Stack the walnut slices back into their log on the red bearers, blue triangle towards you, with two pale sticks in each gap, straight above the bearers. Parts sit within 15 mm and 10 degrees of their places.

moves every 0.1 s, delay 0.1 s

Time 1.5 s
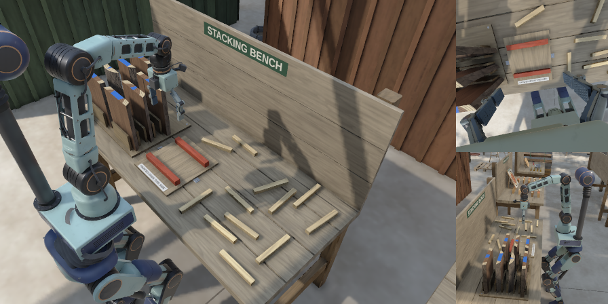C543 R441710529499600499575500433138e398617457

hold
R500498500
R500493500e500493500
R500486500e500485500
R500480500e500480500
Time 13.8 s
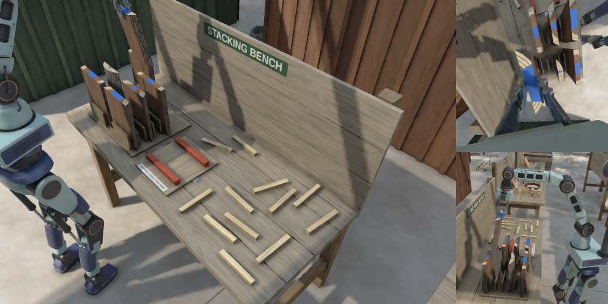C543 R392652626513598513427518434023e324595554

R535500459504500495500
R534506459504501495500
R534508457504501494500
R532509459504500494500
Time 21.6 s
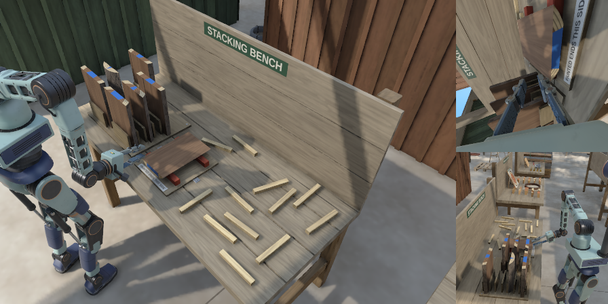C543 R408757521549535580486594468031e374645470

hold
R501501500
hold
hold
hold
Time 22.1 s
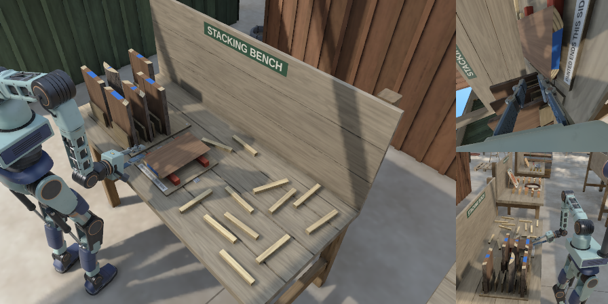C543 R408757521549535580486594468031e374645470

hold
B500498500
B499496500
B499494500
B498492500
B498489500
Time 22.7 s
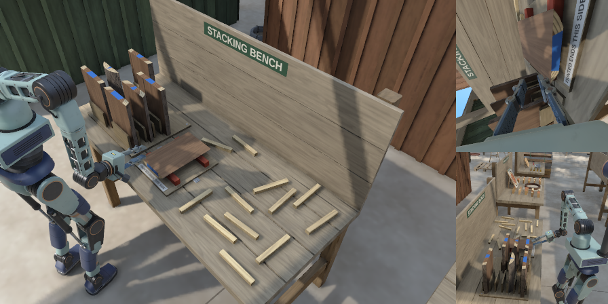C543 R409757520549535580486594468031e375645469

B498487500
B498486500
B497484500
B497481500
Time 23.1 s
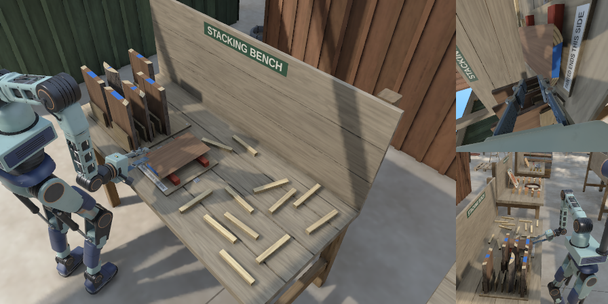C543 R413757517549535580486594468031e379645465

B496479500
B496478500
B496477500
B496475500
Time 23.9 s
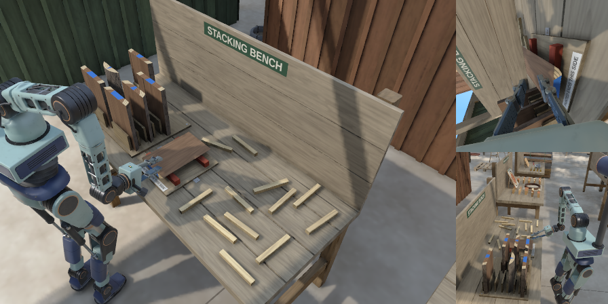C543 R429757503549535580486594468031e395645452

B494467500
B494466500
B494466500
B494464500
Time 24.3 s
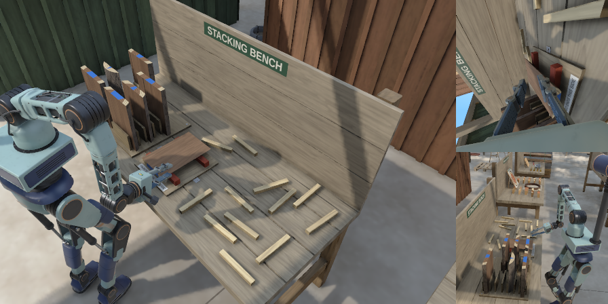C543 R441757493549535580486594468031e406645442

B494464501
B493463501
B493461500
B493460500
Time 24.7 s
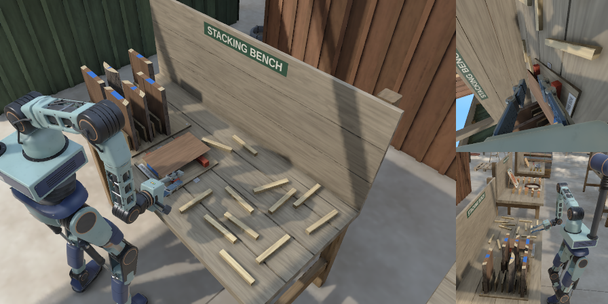C543 R453757483549535580486594468031e419645432

B493461500
B493461500
B493460500
B493460500
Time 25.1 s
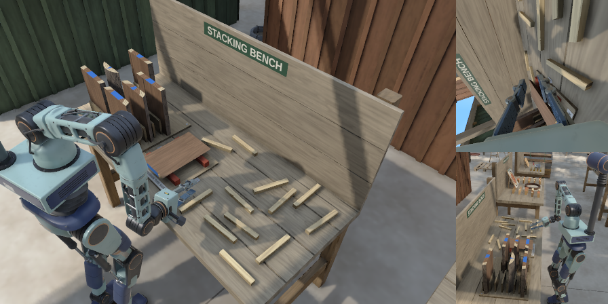C543 R466757471549535580486594468031e432645420

B493460500
B494461500
B494460500
B493460500
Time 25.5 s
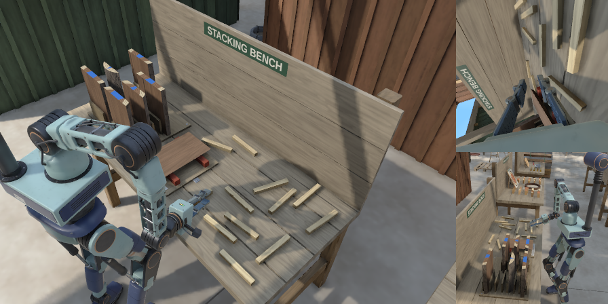C543 R480757460549535580486594468031e446645408

B493461500
B493462500
B493463500
B493463500
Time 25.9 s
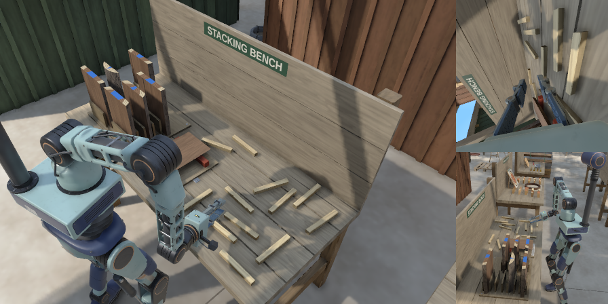C543 R493757448549535580486594468031e459645397

B494464500
B494465500
B495466500
B495467500
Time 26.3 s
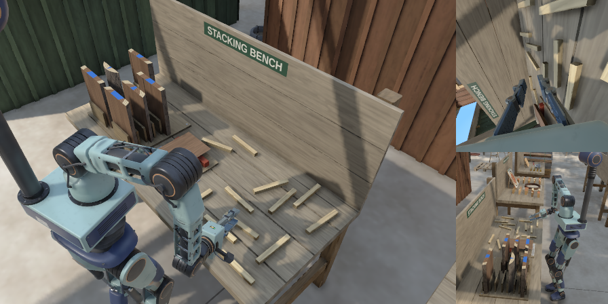C543 R506757438549535580486594468031e472645386

B494469500
B494470500
B495471500
B496473500
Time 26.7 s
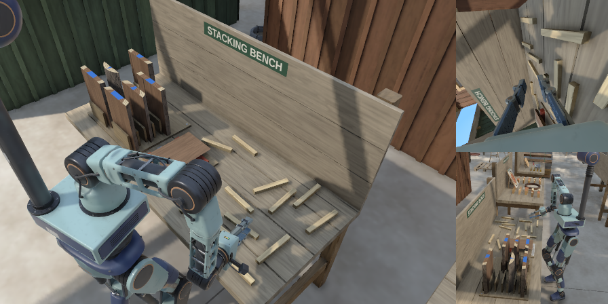C543 R516757428549535580486594468031e483645377

B496475500
B496476500
B496478500
B496480500
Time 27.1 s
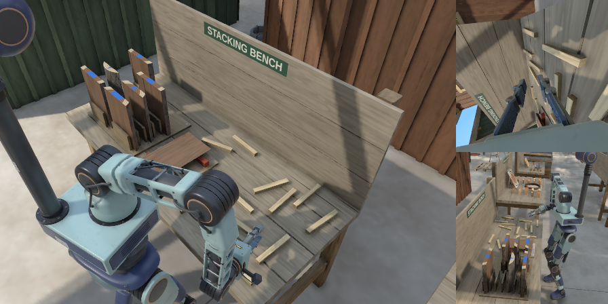C543 R525757421549535580486594468031e491645370

B497482501
B497484501
B498486500
B498488499
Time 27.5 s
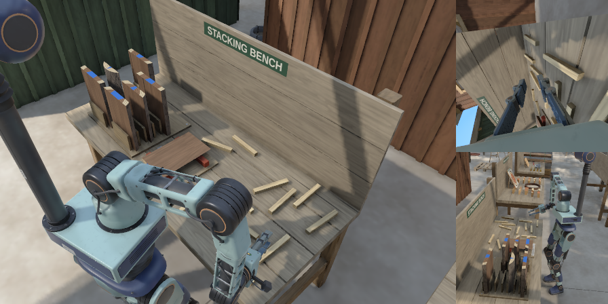C543 R532757416548535580486594468031e498645364

B498490500
B498491500
B499493500
B500496500
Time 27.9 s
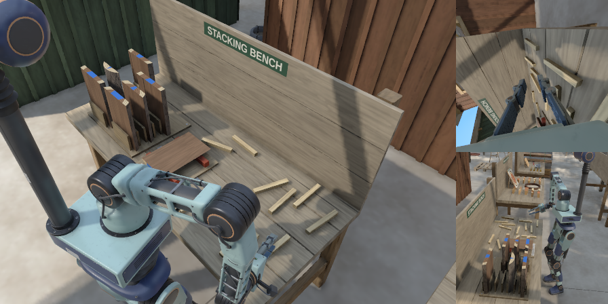C543 R535757412549535580486594468031e501645361

hold
hold
hold
hold
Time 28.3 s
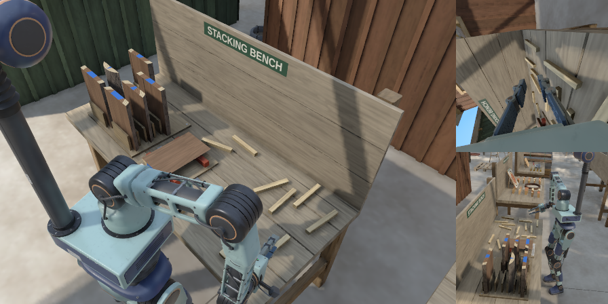C543 R536757412549535580486594468031e502645361

R504499511495496502510
R510498523489491503500
R517499534483485504500
R521501541478481504500
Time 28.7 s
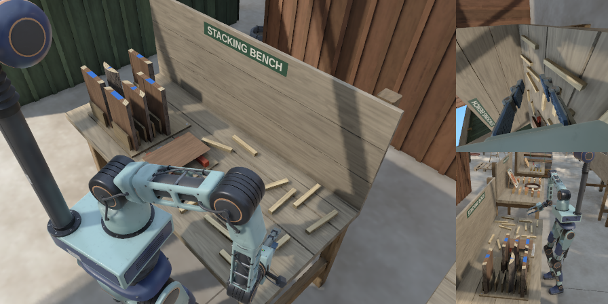C543 R539757419539545580487589456041e504640367

R524502546474479503500
R525504547473479500500
R527505547472478496500
R528507546473478494500
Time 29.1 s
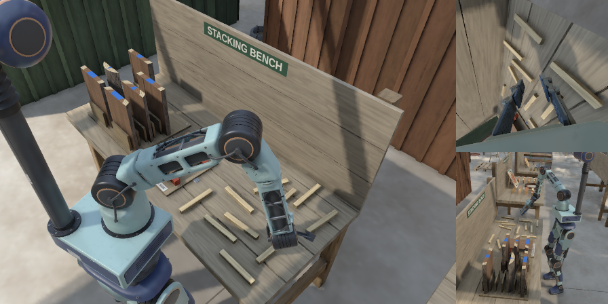C543 R550759438514575565505565424041e506626398

R529507547475479492500
R529509548476479489500
R528509547478480487500
R528509546481481486500
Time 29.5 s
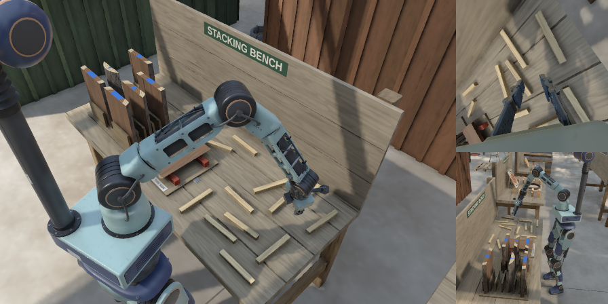C543 R563762459508593537539531413041e503627429

R527510546484482486500
R525511542487484487500
R519510533493489492500
R513508522497493497500
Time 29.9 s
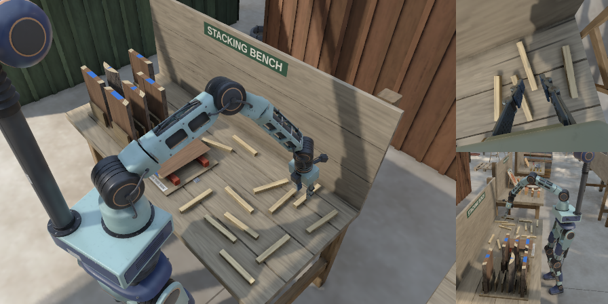C543 R575766478519596519564502423041e497638452

R507506509500496499500e501513507
R502503502e500504502
Re500499499
hold
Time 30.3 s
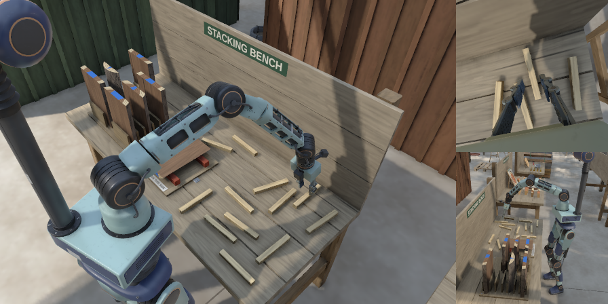C543 R577767483520596519568500427041e497644457

hold
hold
R502511502
R505521504
R506527505
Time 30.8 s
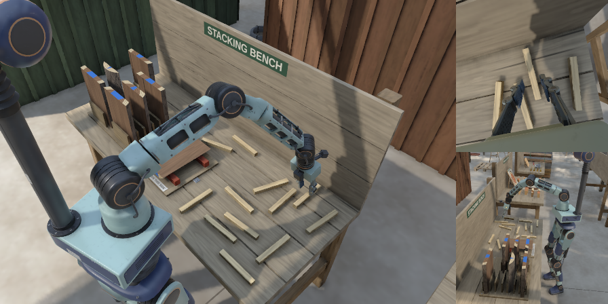C543 R578769483520596519568500427041e498645457

R506524504
R504520503
R503515503
R502508502
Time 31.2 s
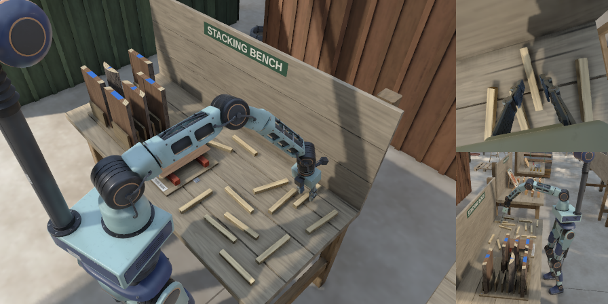C543 R580780485519596519568501427041e501656457

hold
hold
hold
R500500500500500500460
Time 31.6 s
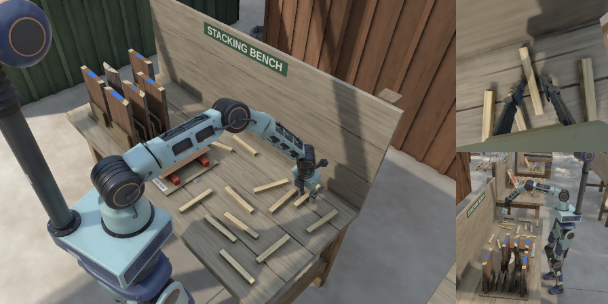C543 R580782485520596519568500427041e501658457

hold
hold
hold
hold
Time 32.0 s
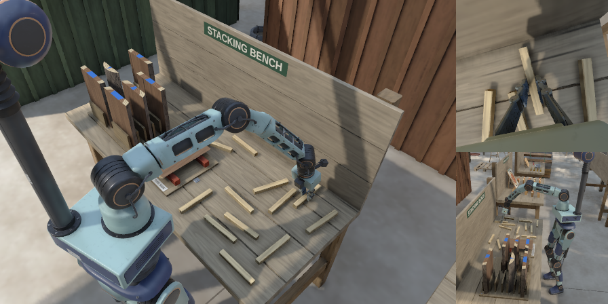C543 R580782485520596519568501427019e501658457

hold
R500498500
R499489500
R495478500500498499500
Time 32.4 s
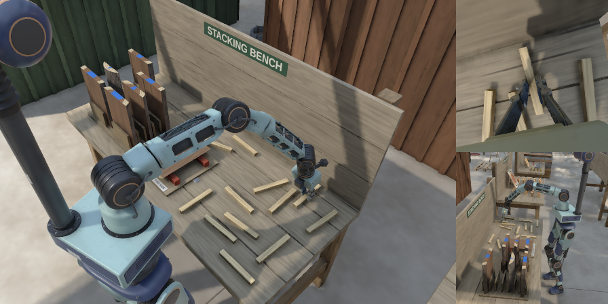C543 R580781485520596519568501427019e501657457

R482475505499494500500
R469477512499491500500
R460482518500488500500
R455486521500485501500
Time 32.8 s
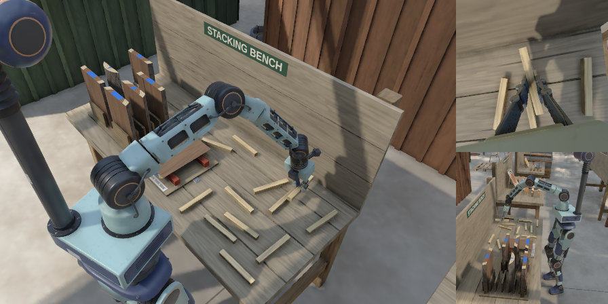C543 R571771489519596521575499434019e497645458

R453489523500484501500
R453491523499483501500e483479505
R453492524499482501500e483482506
R454493524500482500500e485484504
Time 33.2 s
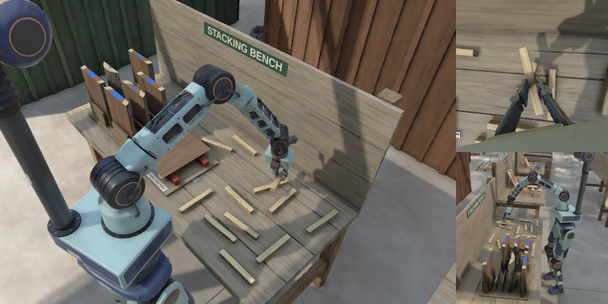C543 R550766499513596524589499455019e490633459

R454494524500482500500
R455494523500482501500
R456494523500482501500
R456495523500481501500
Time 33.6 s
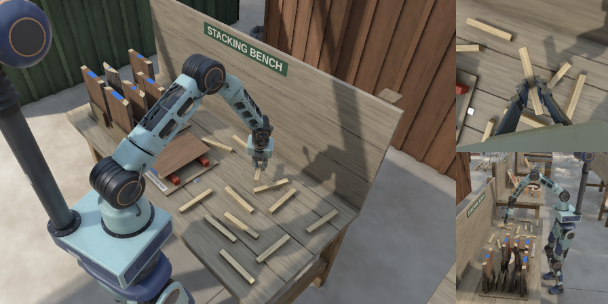C543 R530763509506596527598500481019e483626460

R456495522500482501500
R456495523500482500500
R455496523500482500500
R456496523500482500500e483497511
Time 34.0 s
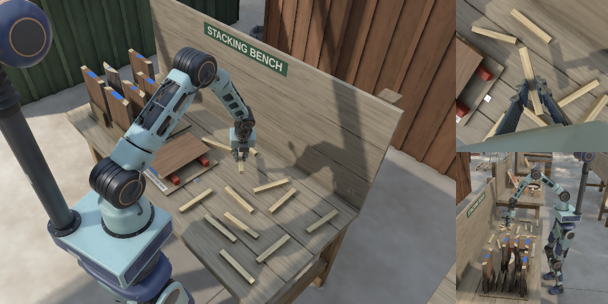C543 R511761519498596527600499509019e477622463

R456496523500482501500e482498512
R454497524500482501500
R455498524500483500500
R454498525500483500500
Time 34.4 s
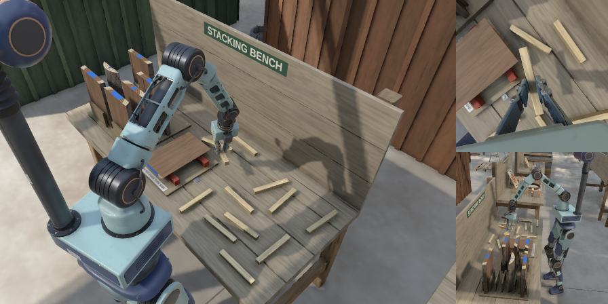C543 R491760529490596525593500535019e469621468

R452499526500483500500
R454501524500484500500
R456502524501486501500
R458503523501488501500
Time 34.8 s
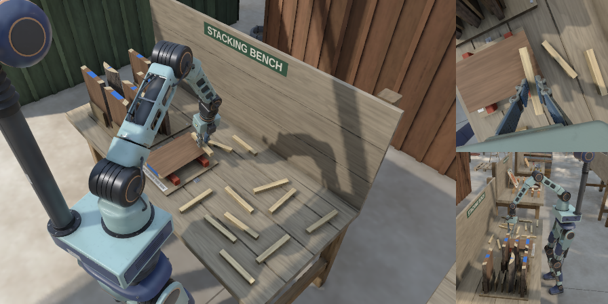C543 R470760540484596522581500558019e461623474

R470508516501491500500
R482513509500495500500
R493513504
R499511501
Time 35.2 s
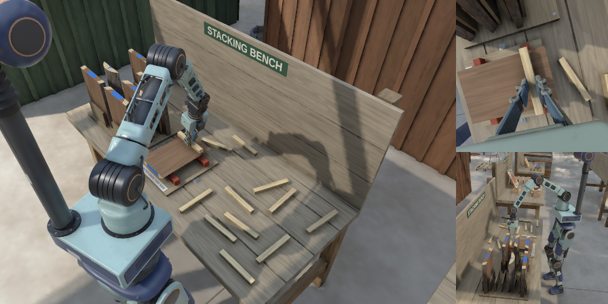C543 R459764547481596520574500567019e456628479

hold
R501502500
hold
hold
R500501500500500500523
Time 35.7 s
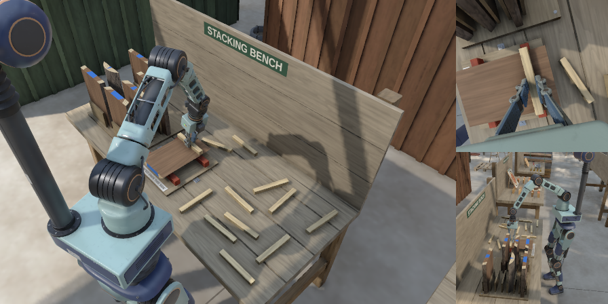C543 R459766547481596520574500567019e457630480

hold
hold
hold
R500498499
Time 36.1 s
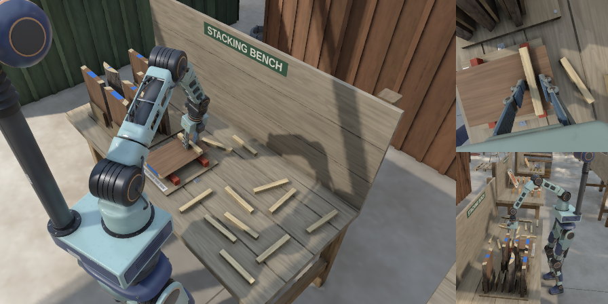C543 R459766547481596520574501567042e457630480

R501488498e495491496
R504479496e494484492
R513478488500503499500
R525485478499508499500
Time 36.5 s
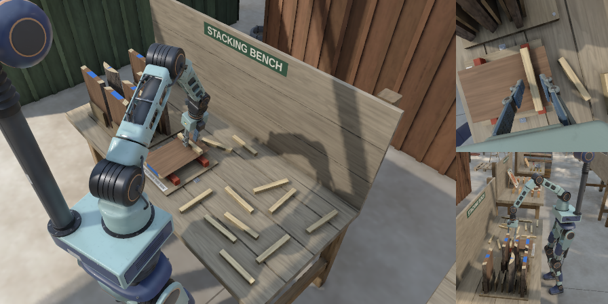C543 R459761546481596520574500567042e455626478

R535491471498511499500
R540495468498513499500
R543498467498515499500
R545501467497516499500
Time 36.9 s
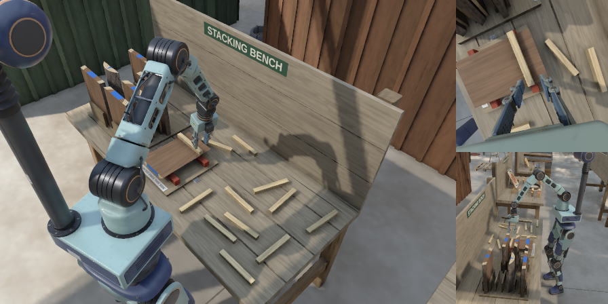C543 R473756534487597521584500554042e460619471

R546504468497516499500
R546504469497516499500e512500493
R547505468497517499500e510502495
R546505469497518499500e511504496
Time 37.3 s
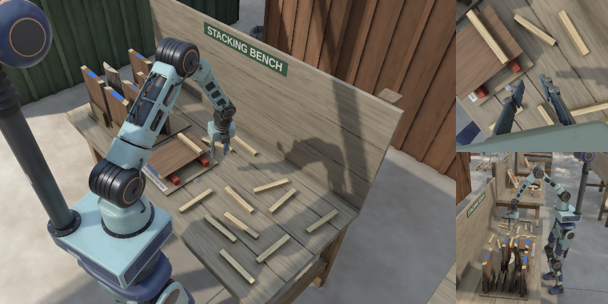C543 R493757520493598520595500532042e466617466

R546506469496519499500e513505497
R547506469496519499500e514507498
R546506469497519500500e514510498
R546506470497519500500e514512498
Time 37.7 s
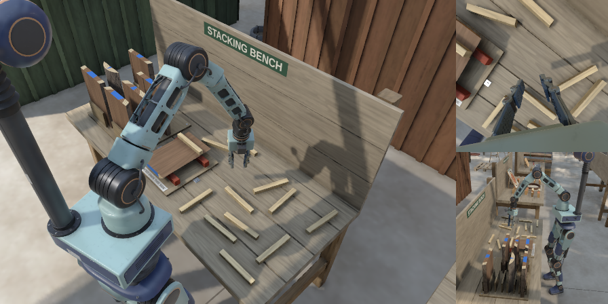C543 R514760506499599516600500504042e472620464

R546506470496519500500
R546505469496519500500
R544505470497518500500
R545506470497518500500
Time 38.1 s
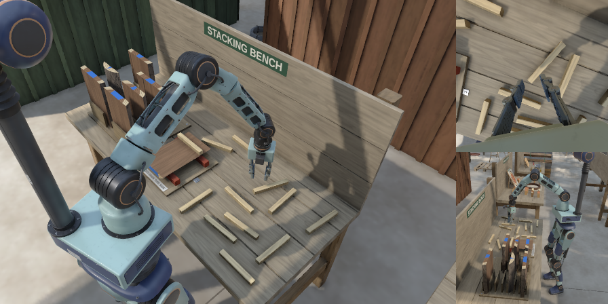C543 R534762493502599511597501475042e479626463

R545505470497518501500
R546505468497518501500
R547504468498518501500e522526494
R546504469498517501500
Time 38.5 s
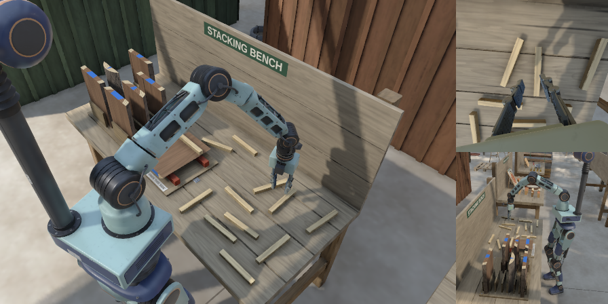C543 R554764479503600505586500450042e489635461

R545503470498515501500
R546502468498515501500
R545502468498515501500
R543502470498514500500
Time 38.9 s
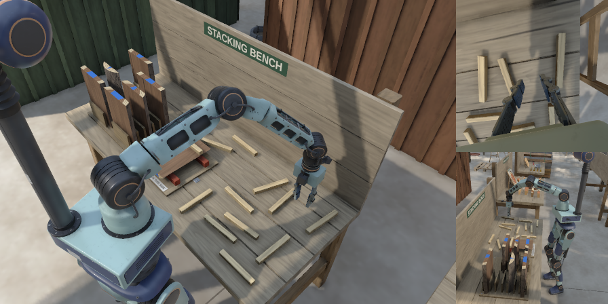C543 R574766465501600502571501430042e500648455

R536502476499510500500
R525502483500506500500
R513502491
R505501498500501499500
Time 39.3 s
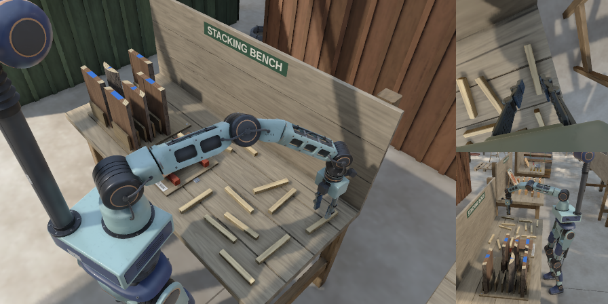C543 R589767454499600500559500420042e509663445

hold
hold
R500511501
R500522502
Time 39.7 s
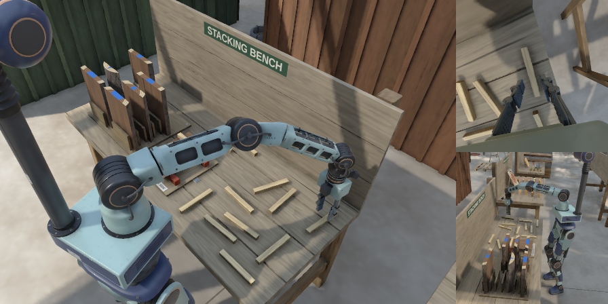C543 R590767454500600499559500419042e510664444

R500527501
R501525501501501500500
R501521500
R501516500
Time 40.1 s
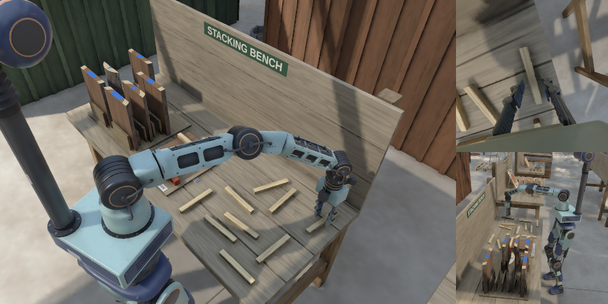C543 R590777454500600500558500419042e511672442

R500508501
R500502500
R500500500
hold
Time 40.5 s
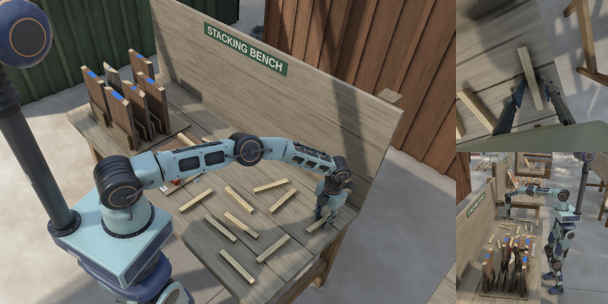C543 R591782455500600500558500419042e511676441

R500500500500500500460
R500500500500500500460
R500500500500500500460
hold
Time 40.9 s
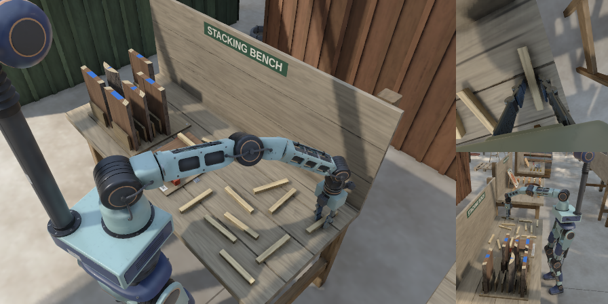C543 R590782455500600500558500419029e511676441

hold
hold
R500498500
R499490500
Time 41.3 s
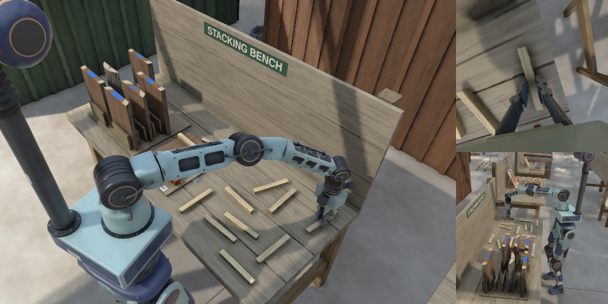C543 R590782455500600500558500419019e511676441

R497482503500499500500
R486483512499496500500
R472489520499492500500e483467530
R461493524499490500500e477463533
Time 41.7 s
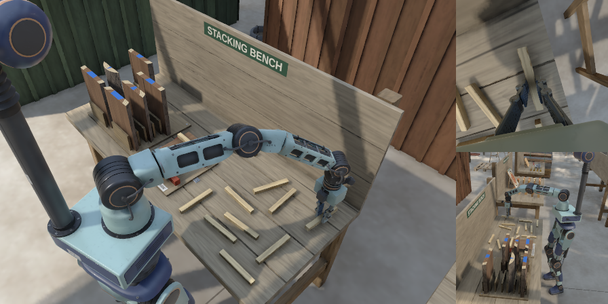C543 R588776457500600500560500420019e509668445

R455493524500489500500e475461529
R452493522500487501500e474464525
R451493521499486501500
R451493521499486501500
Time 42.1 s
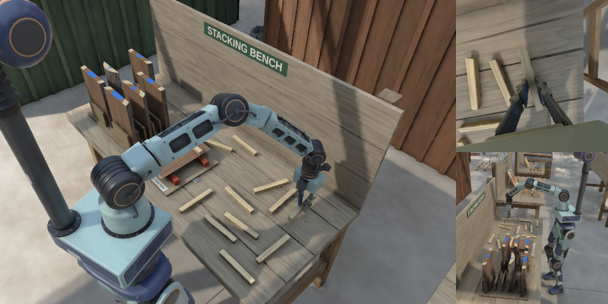C543 R569773467501600500573500432019e498651458

R450493520500485501500
R450493520500485501500
R451492519499485501500
R451492519499484501500
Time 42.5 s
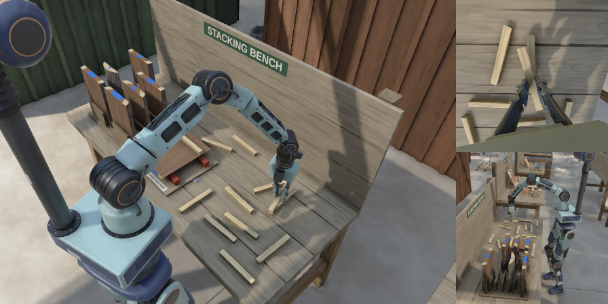C543 R548770476501600500586499449019e487637464

R451492519500484501500
R451492519500484501500e473480507
R452493518500484501500e472483508
R450493519500483501500e472483506
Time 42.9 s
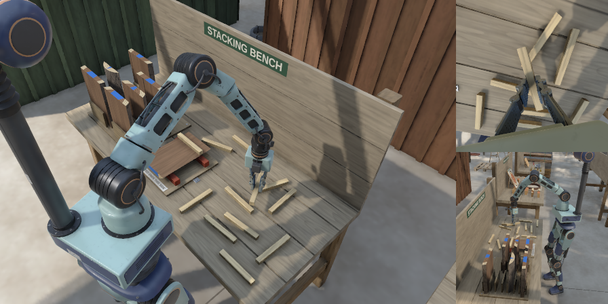C543 R526766484501600500596499472019e475626467

R451493519499484500500e473484504
R451493519499484500500e473486504
R451494519500484501500e473488504
R451494519500483501500e472489504
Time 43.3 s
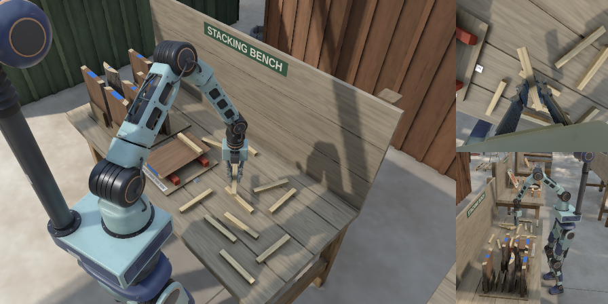C543 R504763492501600500600499497019e462619470

R451495518500484500500e472491504
R450495519500484500500e471492503
R450495519500484501500e471494503
R450496519500484501500
